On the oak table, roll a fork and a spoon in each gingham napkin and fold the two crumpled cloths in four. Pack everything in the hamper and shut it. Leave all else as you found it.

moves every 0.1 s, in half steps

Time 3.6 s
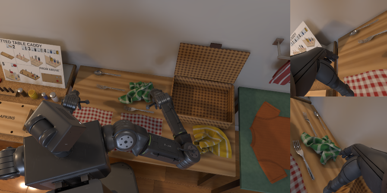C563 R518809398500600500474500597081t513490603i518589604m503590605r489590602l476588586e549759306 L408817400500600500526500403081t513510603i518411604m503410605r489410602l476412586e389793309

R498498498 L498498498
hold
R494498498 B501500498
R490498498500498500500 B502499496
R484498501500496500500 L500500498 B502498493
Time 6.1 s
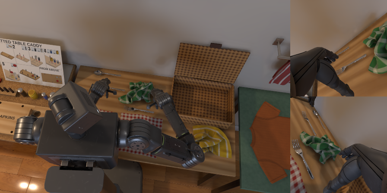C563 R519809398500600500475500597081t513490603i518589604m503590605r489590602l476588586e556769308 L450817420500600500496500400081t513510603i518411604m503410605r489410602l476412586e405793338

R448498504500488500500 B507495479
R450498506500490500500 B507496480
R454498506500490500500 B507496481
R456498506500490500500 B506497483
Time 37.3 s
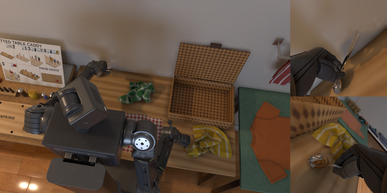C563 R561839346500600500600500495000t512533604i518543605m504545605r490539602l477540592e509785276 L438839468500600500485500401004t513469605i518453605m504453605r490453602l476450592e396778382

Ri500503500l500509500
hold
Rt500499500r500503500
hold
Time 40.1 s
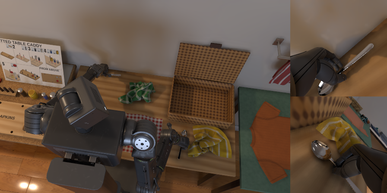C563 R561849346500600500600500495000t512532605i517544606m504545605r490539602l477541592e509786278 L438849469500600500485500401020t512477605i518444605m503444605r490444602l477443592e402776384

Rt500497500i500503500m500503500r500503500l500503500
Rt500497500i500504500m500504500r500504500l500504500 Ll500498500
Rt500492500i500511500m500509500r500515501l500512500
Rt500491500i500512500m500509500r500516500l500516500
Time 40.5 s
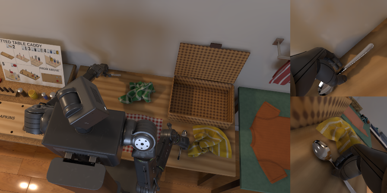C563 R561849346500600500600500495012t512526605i517550605m504551605r489548603l477549592e509786278 L438849469500600500485500401023t513478605i518443605m503443605r490442602l477441592e402776384

Rt500493500i500509500r500513500
Rt500497500
hold
hold
Rm500501500
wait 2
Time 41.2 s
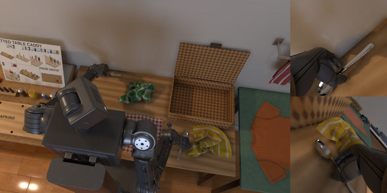C563 R561849346500600500600500495023t512521605i517557605m504557605r490558602l477559592e509786278 L438849469500600500485500401023t513478605i518443605m503443605r490442602l477441592e402776384

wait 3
R500500500500502500500 L496498500
R502500502500506500500 L494500500
R504500506500510500500 L492500500
R504500508500512500500 L492500500
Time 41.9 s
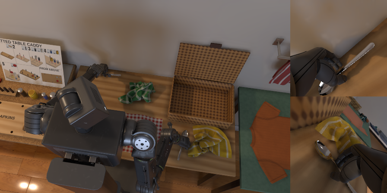C563 R561849347500600500600500491023t512521605i517557605m504557605r490558602l477559592e508787280 L437849469500600500485500401023t513478605i518443605m503443605r490442602l477441592e402776384

R504500508500512500500 L490500500
R504502506500512500500 L490500500
R504502506500510500500 L492500500
R502500506500508500500 L494500500
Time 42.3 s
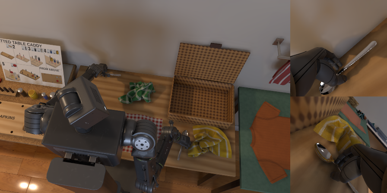C563 R562849348500600500599500485023t512521605i517557605m504557605r490558602l477559592e508789283 L436849469500600500485500401023t513478605i518443605m503443605r490442602l477441592e402776384

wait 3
R500500498
hold
hold
Rt500506500i500495500m500496500r500494500l500495500 Lt500494500i500504500m500505500r500505500l500505500
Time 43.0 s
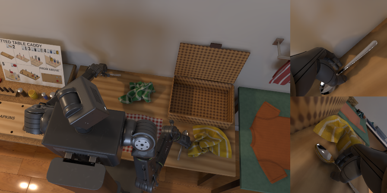C563 R562849348500600500599500484023t512521605i517557605m504557605r490558602l477559592e508789284 L436849469500600500485500401023t513478605i518443605m503443605r490442602l477441592e402775384

hold
Rt500506500i501494500m500496500r500494500l500495500 Li500504500m500506500r500505500l500505500
Rt500505500i501494500m500496500r500494500l500494500 Lt500495500i500504500m500506500r500505500l500505500
Rt500505500i500494500m500496500r500494500l500494500 Lt500495500i500504500m500506500r500505500l500505500
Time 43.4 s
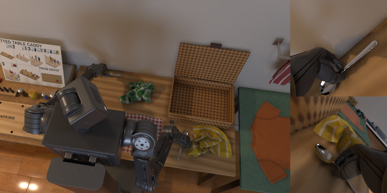C563 R562849348500600500599500484011t512528605i518551606m504553605r489551603l477553592e508789284 L436849469500600500485500401012t513473605i518447605m503449606r490448602l477446592e402775384

Rt500505500i500494500m500496501r500494500l500494500 Lt500495500i500504500m500506500r500505500l500505500
Rt500505500i500494500m500496501r500494499l500494500 Lt500495500i500505500m500506500r500505500l500506500
Rt500506500i500495500m500495500l500495500 Lt500495500i500504500m500505500r500506500l500505500
Ri500496499m500494499 Lt500495499i500505500r500506500l500505500
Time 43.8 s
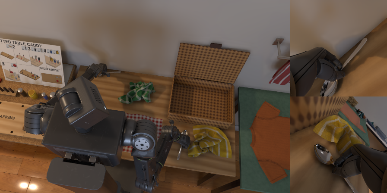C563 R562849348500600500599500484001t512533605i518545606m504548606r489544602l477546592e508789284 L436849469500600500485500401000t513467605i518453605m503456606r490453603l477453592e402775384

Rt500503499m500499499r500497500l500496499 Lt500499499i500505500
Rt501511496i499493498m500499499r500499500l500496500 Lt500494498i500503499m500502499r500502499l500505500
Rt502520491i499491496m500498498r501498499 Lt501486495i499506497m500503498r500503499
Rt503525489i499490496m500496498r501496498 Lt502478490i499509495m500505497r500503498
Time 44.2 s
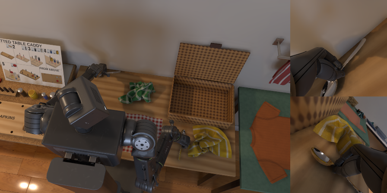C563 R562849348500600500599500484000t512536604i518542606m504545604r489543602l476541592e508789284 L436849469500600500485500401000t513465604i518455605m503459605r489456603l476458592e402775384

Rt503520491i499488495r501497499 Lt502480491r501504498
Rm500496499r500499499 Li499509496
Ri497487494l500499499 Lm501504498
Rt503517492m500495498l501498499 Lr500501500
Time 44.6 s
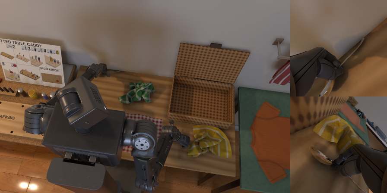C563 R562849348500600500599500484000t512539603i522540605m503543604r490541601l477541592e508789284 L436849469500600500485500401000t513459602i517454605m503460604r490459601l477459592e402775384

Lr500499500
Rt503518491
hold
Lr500501500
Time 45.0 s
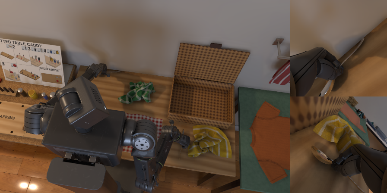C563 R562849348500600500599500484000t512540603i522540605m503543604r490541601l477541592e508789284 L436849469500600500485500401000t513459602i517453605m504460604r490458601l477459592e402775384

Lr500501500
Ri495489495l502498499
hold
Rt503517492
